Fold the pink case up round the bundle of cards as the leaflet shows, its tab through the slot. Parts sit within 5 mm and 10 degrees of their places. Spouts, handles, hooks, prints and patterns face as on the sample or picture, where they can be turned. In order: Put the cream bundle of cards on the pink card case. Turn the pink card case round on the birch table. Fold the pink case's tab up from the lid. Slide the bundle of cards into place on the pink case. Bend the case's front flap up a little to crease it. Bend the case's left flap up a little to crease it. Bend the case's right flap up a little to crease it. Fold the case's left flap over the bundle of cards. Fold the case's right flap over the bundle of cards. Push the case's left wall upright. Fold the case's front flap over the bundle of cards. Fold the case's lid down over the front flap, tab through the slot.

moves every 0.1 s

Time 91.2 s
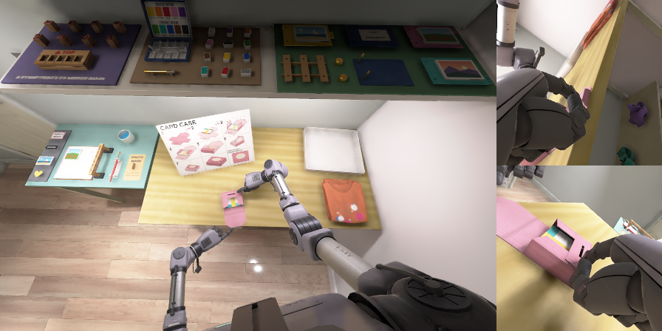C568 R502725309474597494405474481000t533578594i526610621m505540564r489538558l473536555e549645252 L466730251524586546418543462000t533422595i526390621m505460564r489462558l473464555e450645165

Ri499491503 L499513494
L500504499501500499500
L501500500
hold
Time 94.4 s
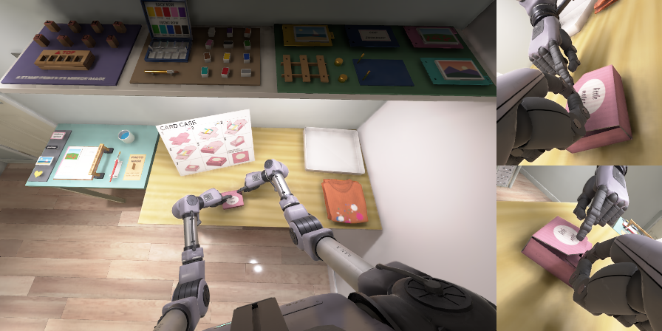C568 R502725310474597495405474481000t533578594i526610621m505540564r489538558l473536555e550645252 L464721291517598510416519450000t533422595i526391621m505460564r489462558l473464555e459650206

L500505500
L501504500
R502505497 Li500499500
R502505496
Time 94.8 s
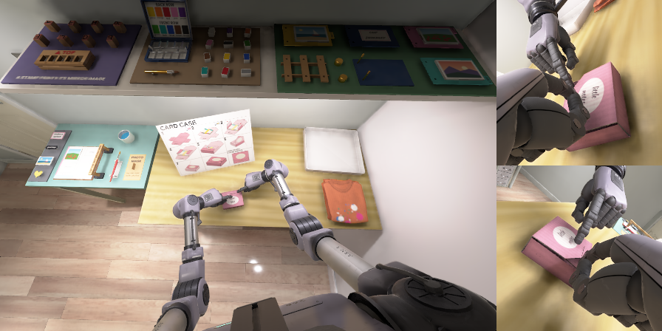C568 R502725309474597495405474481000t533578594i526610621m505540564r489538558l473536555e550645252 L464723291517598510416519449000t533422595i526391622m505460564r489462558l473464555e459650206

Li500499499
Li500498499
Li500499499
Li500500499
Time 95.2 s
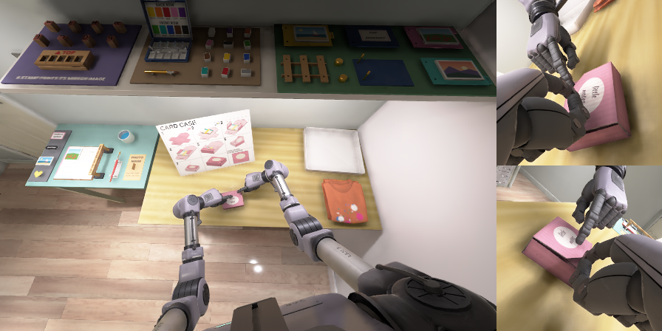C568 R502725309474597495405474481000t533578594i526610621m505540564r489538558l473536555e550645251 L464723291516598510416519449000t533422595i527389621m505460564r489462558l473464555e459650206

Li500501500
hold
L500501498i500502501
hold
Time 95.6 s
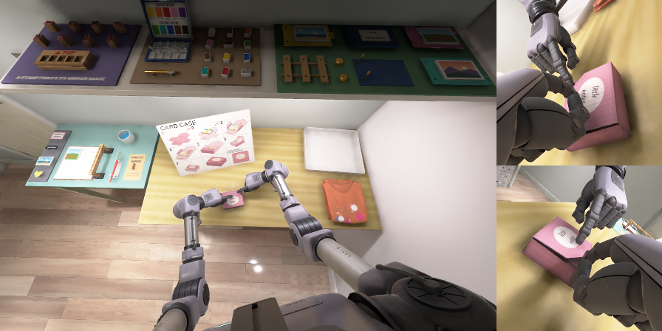C568 R502725309474597495405474481000t533578594i526610621m505540564r489538558l473536555e550645251 L464723291517598510416519449000t533422595i527389621m505460564r489462558l473464555e459650206

hold
hold
L500503499
L500505500
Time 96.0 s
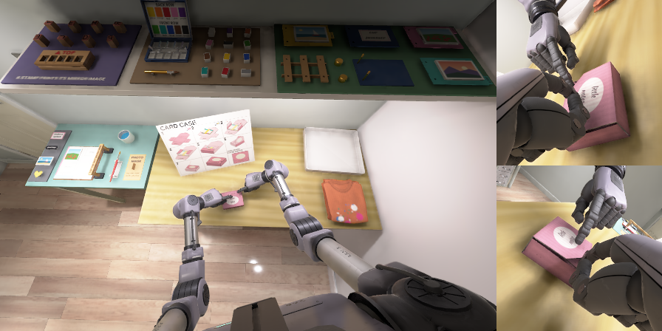C568 R502725309474597495405474481000t533578594i526610621m505540564r489538558l473536555e550645251 L464723291517598510416519449000t533422595i526390621m505460564r489462558l473464555e459650206

L499506500
L499507499
L498508498
L498509498
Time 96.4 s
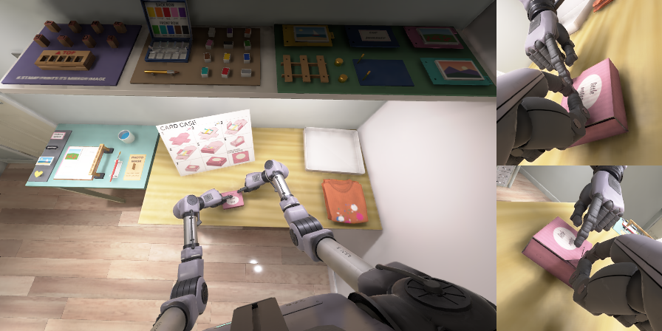C568 R502726309474597495405474481000t533578594i526610621m505540564r489538558l473536555e550645251 L464725291518598511416521450000t533422595i527386619m505460564r489462558l473464555e457650207

Ri499490503 L499508498i500504502
R501503498 Li500505503
R498496497 L503501499
R497488496 L505496500i499508504
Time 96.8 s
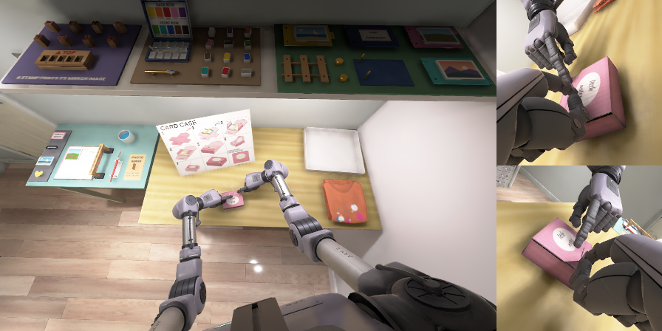C568 R502725309475597495405474481000t533578594i526606623m505540564r489538558l473536555e549645250 L463725291518598511416521450000t533422595i527384619m505460564r489462558l473464555e457650207

R507483498501500497500 L507491500i499511504
R519481501501500497500i500504499 L504486500499500502500i499509504
R527482499501500497500i501508498 L490482497499502501500i499505502
R528484496500500498500i501509497 L474481494499504501500i500498499
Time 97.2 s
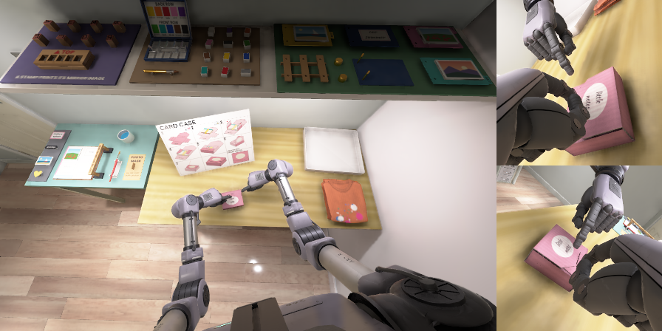C568 R509717308479598496404479481000t533578594i526605623m505540564r489538558l473536555e553648244 L463719290517598510415520451000t533422595i526395624m505460564r489462558l473464555e458651205

R526486493500500498500 L464484491499506501500i500496498
R527488494500500498500 L464487491500506501500i501495498
R525490494500500498500 L463488491500506501500
R520491495500500498500 L463489491500506500500
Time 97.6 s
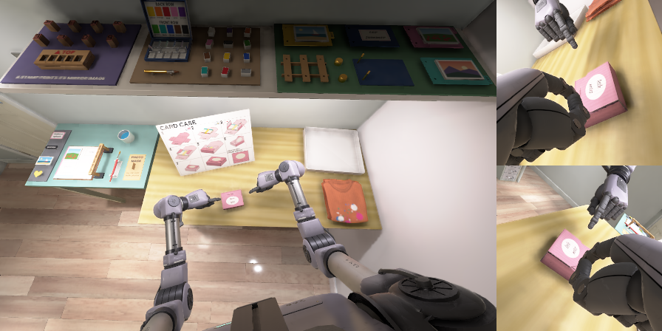C568 R520711305482598497404481481000t533578594i526610621m505540564r489538558l473536555e561650238 L448713286516598508411518458000t533422595i526390622m505460564r489462558l473464555e445650203

R511495497 L467491493500506500500
L475493496499505500500
L487496498499503500500
L495499499
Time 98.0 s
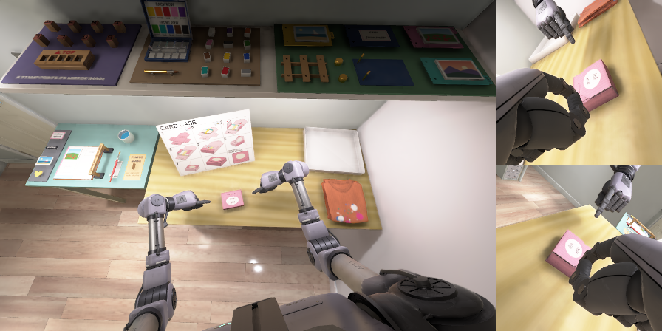C568 R523710305483598497403482481000t533578594i526610621m505540564r489538558l473536555e564650237 L437710284517598506408518464000t533422595i526390622m505460564r489462558l473464555e435648203

hold
hold
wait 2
R500500501 L501500501
hold
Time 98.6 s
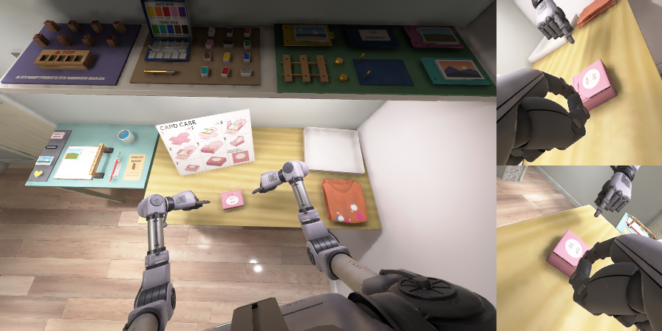C568 R523710305483598496403482481000t533578594i526610621m505540564r489538558l473536555e564650237 L437710284517598506408518464000t533422595i526390622m505460564r489462558l473464555e435648204

R501500501 L500500501
hold
hold
hold
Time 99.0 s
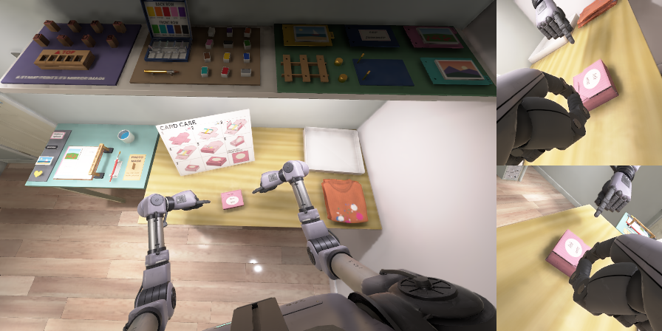C568 R523710305483598496403482481000t533578594i526610621m505540564r489538558l473536555e564650237 L437710284517598506408518464000t533422595i526390622m505460564r489462558l473464555e435648204

hold
hold
hold
hold
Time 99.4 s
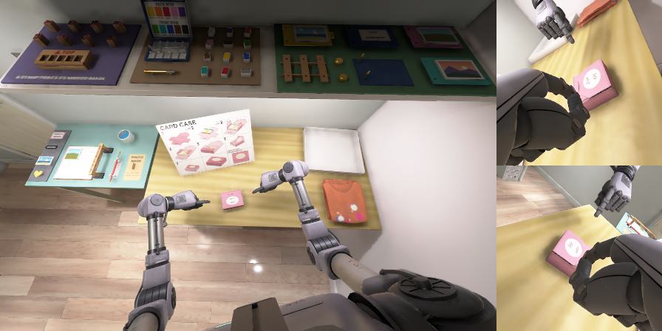C568 R523710305483598497403482481000t533578594i526610621m505540564r489538558l473536555e564650237 L437710284517598506408518464000t533422595i526390622m505460564r489462558l473464555e435648204

hold
hold
hold
hold
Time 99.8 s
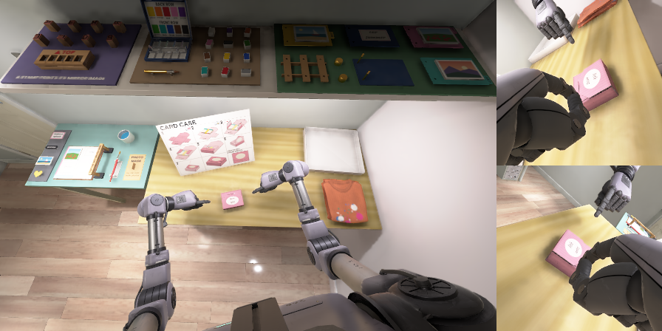C568 R523710305483598497403482481000t533578594i526610621m505540564r489538558l473536555e564650237 L437710284517598506408518464000t533422595i526390622m505460564r489462558l473464555e435648204

done
